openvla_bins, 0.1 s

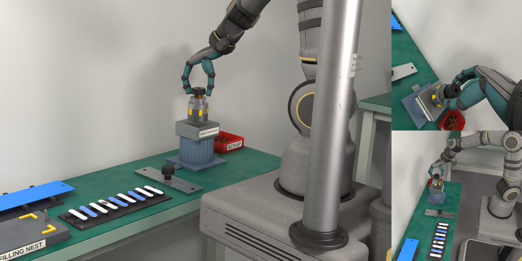R 8 -97 1335, -1 96 27, -86 -15 49, 39, tips 13 14 105, 20 65 106, 6 65 106. Base. Camera 1264, 3 -96 -28

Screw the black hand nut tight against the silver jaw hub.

128 128 128 129 87 117 123 128 128 128 128 128 128 128 128 128 128 128 128
